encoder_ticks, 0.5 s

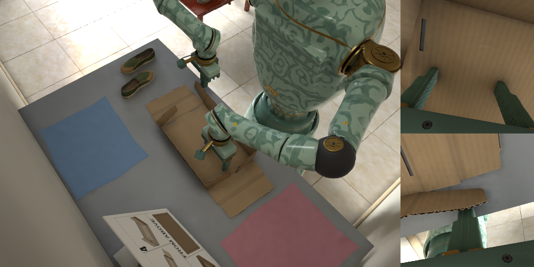R joints 93 47 -95 140 -138 105 -117, 348 -162 31, 0 0 -100, -4 -100 0, 0. L joints 107 26 -109 103 114 -85 100, 491 93 15, 0 0 -100, -2 -100 0, 80. Torso joints 210. Base. Camera 830 430 926, -33 -41 -85, -80 60 2
3110,2583,964,3637,476,3248,712,0,3269,2342,802,3218,3340,1079,3187,80,210,0,0,2048

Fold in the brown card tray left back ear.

3116,2595,965,3608,487,3235,678,0,3259,2341,800,3211,3328,1086,3183,80,209,0,0,2048
